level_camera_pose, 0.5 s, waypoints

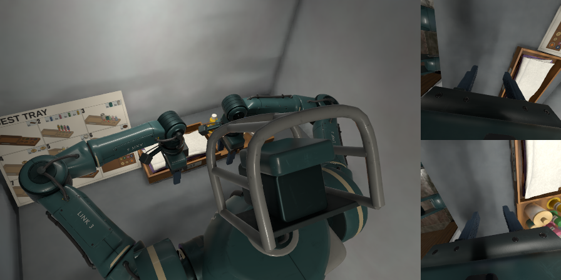R 109 730 591, 0 100 0, -45 0 89, 52. L -58 730 509, 0 100 0, -44 0 90, 57. Base. Camera 903, 6 74 67, 100 -8 0
R527682398500600500455500589052 L486683377500600500456500590057 B500500500

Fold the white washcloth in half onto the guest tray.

R527682398500600500455500589110 L485683377500600500456500590110
